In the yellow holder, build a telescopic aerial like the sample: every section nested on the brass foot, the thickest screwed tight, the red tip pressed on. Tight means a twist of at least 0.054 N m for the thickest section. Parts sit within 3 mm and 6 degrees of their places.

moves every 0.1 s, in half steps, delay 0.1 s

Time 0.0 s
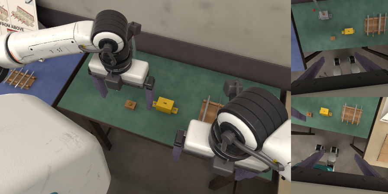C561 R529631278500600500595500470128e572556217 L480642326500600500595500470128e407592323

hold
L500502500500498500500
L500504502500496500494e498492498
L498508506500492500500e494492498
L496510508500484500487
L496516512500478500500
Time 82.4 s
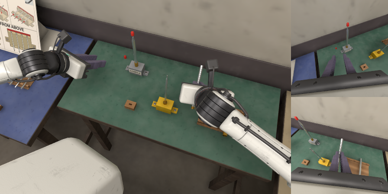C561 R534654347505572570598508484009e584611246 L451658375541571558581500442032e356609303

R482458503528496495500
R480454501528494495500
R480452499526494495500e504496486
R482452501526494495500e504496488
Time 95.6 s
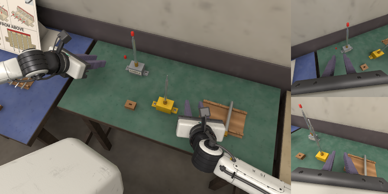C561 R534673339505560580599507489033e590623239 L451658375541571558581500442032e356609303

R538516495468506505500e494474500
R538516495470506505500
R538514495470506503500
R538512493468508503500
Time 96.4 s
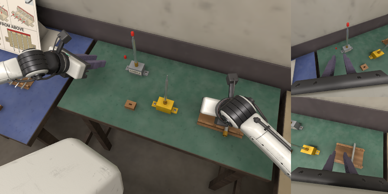C561 R552679337505590543597506476033e587617242 L451658375541571558581500442032e356609303

R538508495470506505497
R538510495470506505500
R536516497472506503500
R532522497476506503500e477500537
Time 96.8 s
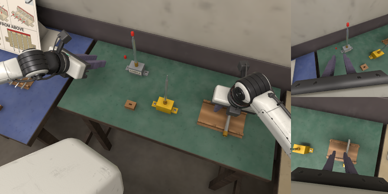C561 R560681335503598521596504471033e583616250 L451658375541571558581500442032e356609303

R528528499480504503500
R522534499484504500500
R518540497488502500500
R514538500492502500500
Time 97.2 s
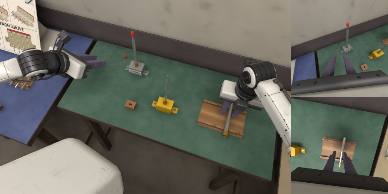C561 R566687335501600504594501467030e579618258 L451658375541571558581500442032e356609303

R510534500496502500500
R506528500
R502522500
R500516500
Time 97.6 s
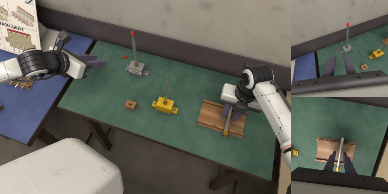C561 R569695335500600500594500466030e578622260 L451658375541571558581500442032e356609303

R500508502
hold
R500500500
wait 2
R500500500498500500495
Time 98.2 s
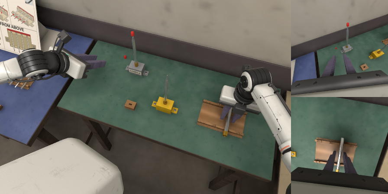C561 R569697335500600501594500466030e578623260 L451658375541571558581500442032e356609303

R502500500
R502502500500500500500
R500500500500500500497
R500500500
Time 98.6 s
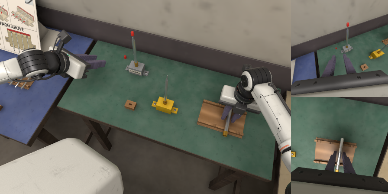C561 R569697335500600500594500466022e578623260 L451658375541571558581500442032e356609303

hold
hold
R500500500502500500495
hold
R500500500500500500495
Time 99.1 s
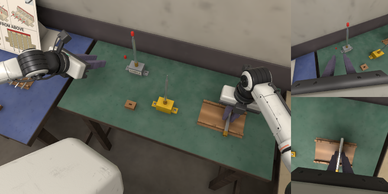C561 R569697335500600500594500466018e578623260 L451658375541571558581500442032e356609303

hold
R500500500500500500496
hold
hold
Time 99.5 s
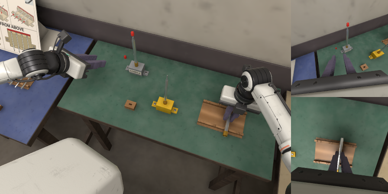C561 R569697335500600500594500466012e578623260 L451658375541571558581500442032e356609303

hold
R500498500
R500494500
R500488500
R502484498
R500480498
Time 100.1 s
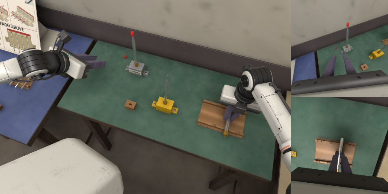C561 R569696335500600500594500466012e578623260 L451658375541571558581500442032e356609303

R498478500
R494474502504498500500e500482494
R490470504508498498500
R486464504512498498500
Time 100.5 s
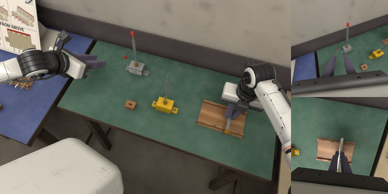C561 R569691335500600502594500467012e578620259 L451658376541571558581500442032e356609303

R480460509516496498500
R474460511520496497500
R472458513524496497500
R470458513526496497500
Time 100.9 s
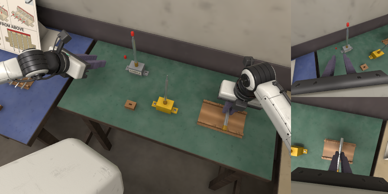C561 R564683337503599514595502469012e581616254 L451658375541571558581500442032e356609303

R470458511526494497500
R470460509526494497500
R472460507526494497500e513486468
R472458507526494497500
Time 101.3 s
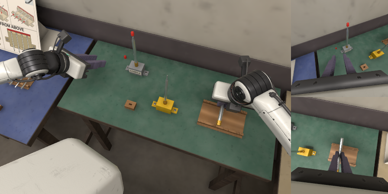C561 R558673339505594534596505473012e584614247 L451658375541571558581500442032e356609303

R472456509526494497500 L500500500
R470456511526494497500
R468454511526494497500
R470454511528496495500
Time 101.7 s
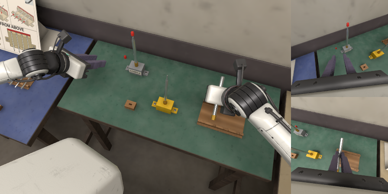C561 R551664341505585553598507479012e587612241 L451658376541571558581500442032e356609303

R470456511528496495500
R468458511526494497500
R468458509526494497500e502494488
R470458509528494495500e502494488
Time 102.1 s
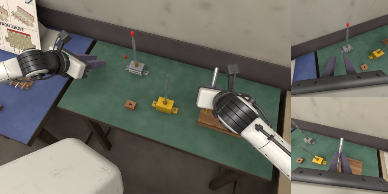C561 R545654344505572569598508484012e588612238 L451658376541571558581500442032e356609303

R470458509526494495500e502496492
R470456507526494497500
R468454505528494497500
R468454505528494497500
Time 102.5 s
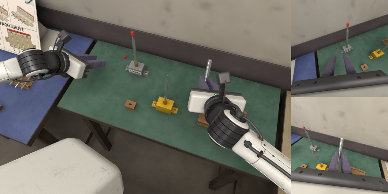C561 R538644346504556583599507490012e588611236 L451658376541571558581500442032e356609303

R468452507526496495500
R468452507526496495500
R466452505528494495500
R468452507528494497500e496498508
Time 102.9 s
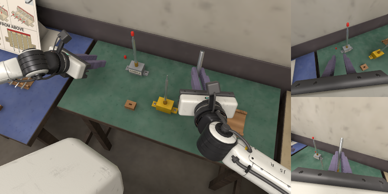C561 R531633347503538593600505495012e588611237 L451658376541571558581500442032e356609303

R468454507526494497500
R466458505526494495500
R464464505524496495500
R464472507522496497500
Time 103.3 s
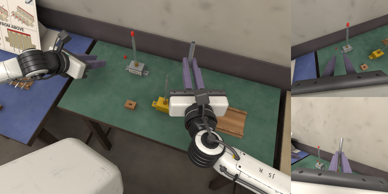C561 R523623348499518598600503501012e587611240 L451658376541571558581500442032e356609303

R464482507518496497500
R466490509514496498500
R470496509510498500500e485500528
R476502509508498500500
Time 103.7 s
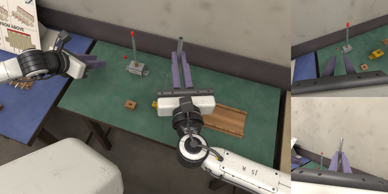C561 R515619350496504600600500504012e584613246 L451658375541571558581500442032e356609303

R478504507506498498500
R486510504
R490512502
R494508500
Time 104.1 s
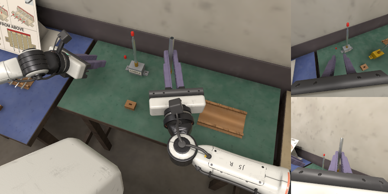C561 R511620351496500600600499504012e582614251 L451658376541571558581500442032e356609303

R498504500
hold
R500502502
hold
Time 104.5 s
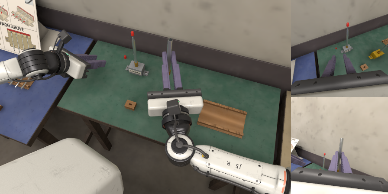C561 R510621352495500600600499505012e581614252 L451658376541571558581500442032e356609303

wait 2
R500502498
R500504498
R500508498
R498512498
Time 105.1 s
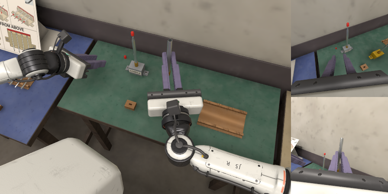C561 R510621352495500600600499505012e581615252 L451658376541571558581500442032e356609303

R500514498
R500516498
R500516500
R500516502e498504504
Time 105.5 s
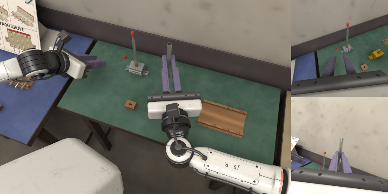C561 R510624351495500600600499505012e582617253 L451658376541571558581500442032e356609303

R498514502e496500504
R498510500
R500508500
R502504500
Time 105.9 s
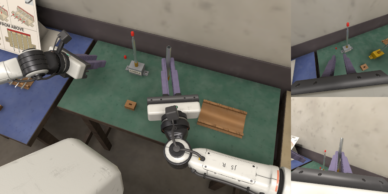C561 R509628351495500600600499505012e581617254 L451658376541571558581500442032e356609303

R502502500
hold
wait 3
R500502500
R500506500
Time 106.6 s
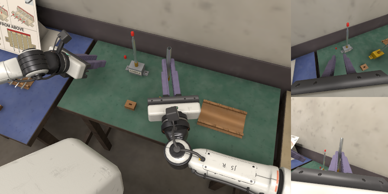C561 R510628351495500600600499505012e582618254 L451658376541571558581500442032e356609303

R500510500
R498508500
R498504500
R500502500
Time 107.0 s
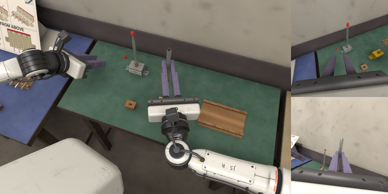C561 R510630351495500600600499505012e581619254 L451658376541571558581500442032e356609303

hold
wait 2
R500500500
R500502500
R498506500
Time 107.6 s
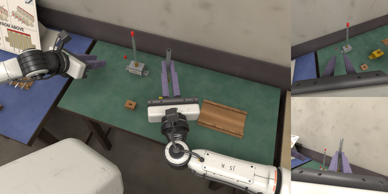C561 R510630351495500600600499505012e582619254 L451658376541571558581500442032e356609303

R498510500
R498514500
R500516500
R500520500
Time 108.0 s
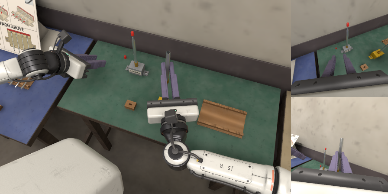C561 R509633351495500600600499505012e581621255 L451658376541571558581500442032e356609303

R500522500
R500524500e496510506
R500526500e496508506
R500524500
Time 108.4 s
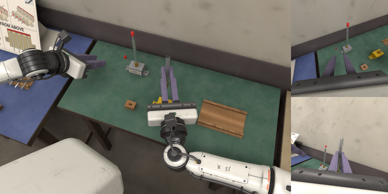C561 R509638351495500600600499505012e581623256 L451658376541571558581500442032e356609303

R502526500
R502526498
R500524498
R500524500
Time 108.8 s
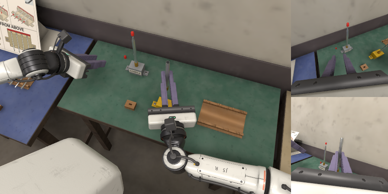C561 R510644351496500600600499504012e581627257 L451658376541571558581500442032e356609303

R502524502
R500526502
R500526500e498512504
R500526500e498510504
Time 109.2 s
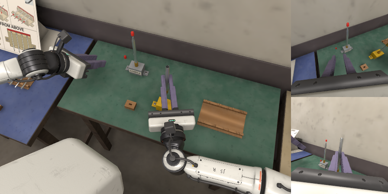C561 R510649351495500600600499505012e581631258 L451658375541571558581500442032e356609303

R500524498e494512506
R500526498
R500526500
R500524500
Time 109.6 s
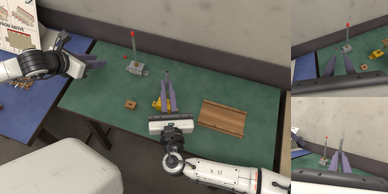C561 R510655351496500600600499504012e581634259 L451658375541571558581500442032e356609303

R500522500
R500518500
R500518498
R500514500
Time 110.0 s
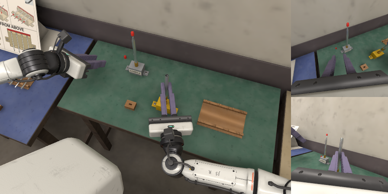C561 R510660351495500600600499505012e581637259 L451658376541571558581500442032e356609303

R500510502
R500508500e494502504
R502506500e498496502
hold
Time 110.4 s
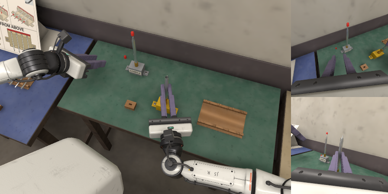C561 R510662351496500600600499504012e580639259 L451658376541571558581500442032e356609303

hold
hold
hold
R500502500
R500506500
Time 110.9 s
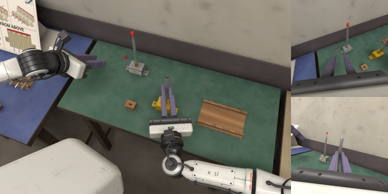C561 R510662351496500600600499504012e580638259 L451658376541571558581500442032e356609303

R500506500
R500506502
hold
hold
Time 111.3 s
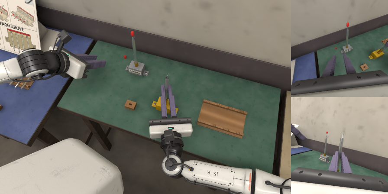C561 R510664352495500600600499505012e580639259 L451658375541571558581500442032e356609303

hold
R498502498
R498506498
R498508500
R500506500
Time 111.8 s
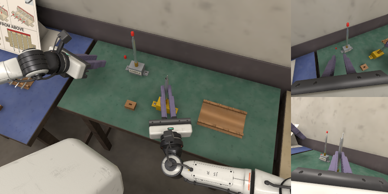C561 R510664351496500600600499504012e580640260 L451658376541571558581500442032e356609303

R500504500
hold
hold
hold
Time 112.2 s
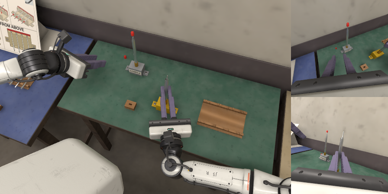C561 R510665351496500600600499504012e580640260 L451658376541571558581500442032e356609303

R500502500
R500504500
hold
R498502500
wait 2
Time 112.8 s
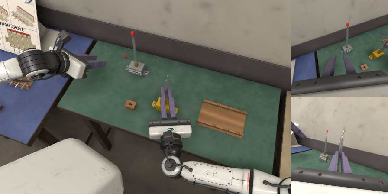C561 R510666351495500600600499505012e580641260 L451658376541571558581500442032e356609303

hold
R500502500
hold
R500502498
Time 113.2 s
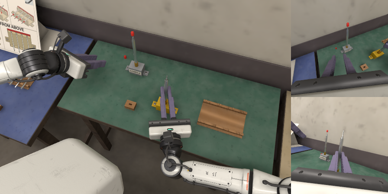C561 R509666351496500600600499504012e580641260 L451658376541571558581500442032e356609303

hold
hold
hold
R502502500
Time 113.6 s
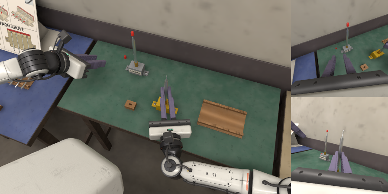C561 R510666351496500600600499504012e580641260 L451658376541571558581500442032e356609303

R502504498
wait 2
R500502500
hold
R500502500500500500533
hold
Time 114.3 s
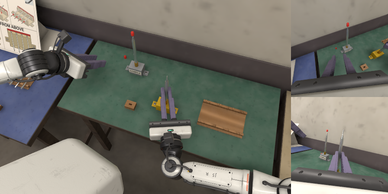C561 R510667351496500600600499504012e580642260 L451658375541571558581500442032e356609303

hold
hold
hold
hold
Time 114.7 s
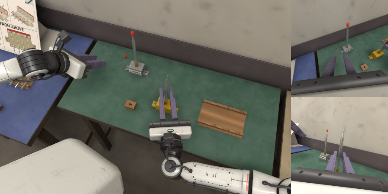C561 R510667351496500600600499504033e580642260 L451658376541571558581500442032e356609303

hold
R500498500498500500500
R500498502494500500500
R500498502490500500500
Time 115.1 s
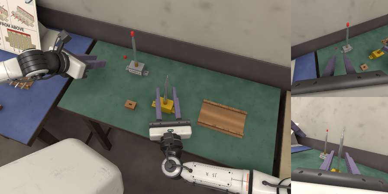C561 R510667351496500600600499504045e580641260 L451658376541571558581500442032e356609303

R500498502486500498500
R500498504480500499500e498462502 Le500498500
R500498502476500499500
R498496500472500499500
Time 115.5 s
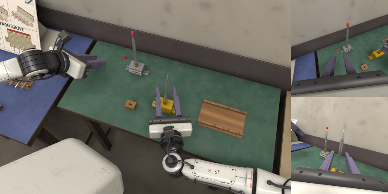C561 R510667352496511599600499505045e580636259 L451658376541571558581500442032e356609303

R500498500470500499500
R500498502468500499500
R502498500468500497500
R502496500468500497500e488440496
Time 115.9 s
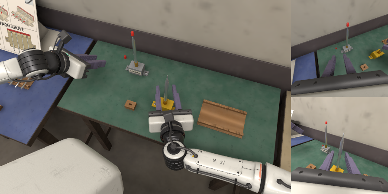C561 R510666352496533594600500505045e580625259 L451658376541571558581500442032e356609303

R502496500468500499500
R500496500468502499500
R500496498468502499500
R498496496468500499500
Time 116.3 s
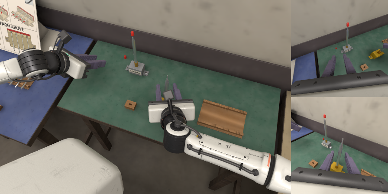C561 R510665352497555584600499504045e577614258 L451658375541571558581500442032e356609303

R500496496468500499500e476464507
R500496498468500499500
R500496498468500499500
R500496496468500499500
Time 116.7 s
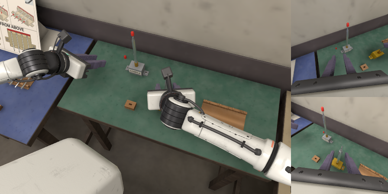C561 R510664351497573568600499505045e571606260 L451658375541571558581500442032e356609303

R500496494468500499500
R498494494470500499500
R500494494470500497500
R502492496468500497500
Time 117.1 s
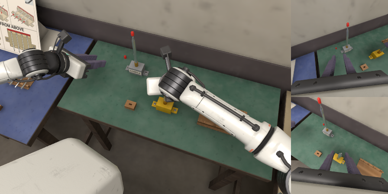C561 R510663350498588548600500505045e565604265 L451658375541571558581500442032e356609303

R502492496468500499500
R502492494470500499500e455496527
R502492494470500497500e447496530
R500490494472502497500
